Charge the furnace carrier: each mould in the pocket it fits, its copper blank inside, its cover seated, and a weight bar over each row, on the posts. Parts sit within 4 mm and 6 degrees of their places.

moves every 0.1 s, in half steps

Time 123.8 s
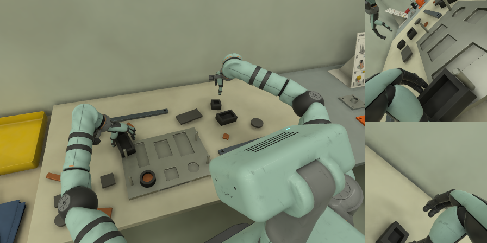C546 R544655451500600500495500600057t513504604i518574605m503574605e605618381 L444675385500600500414500449068t513501605i518420606m503421605e437641305

hold
hold
hold
hold
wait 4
R501526498 L501496496t500496500i500505500m500505500
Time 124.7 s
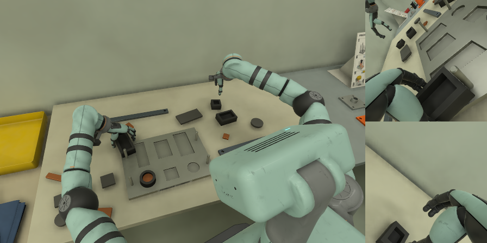C546 R544656451500600500495500600057t513504604i518574605m503574605e606618381 L444676385500600500414500449068t513501605i518421606m503421605e437641305

R501556498 Lt500490500i500510500m500511500
R501564498 Lt500490500i500511500m500512500
R501554498e496522501 Lt500490500i500509500m500505500
R501530496 Lt500499500i500500499m500501500
R501506496 Lt500491500i500504500m500503499
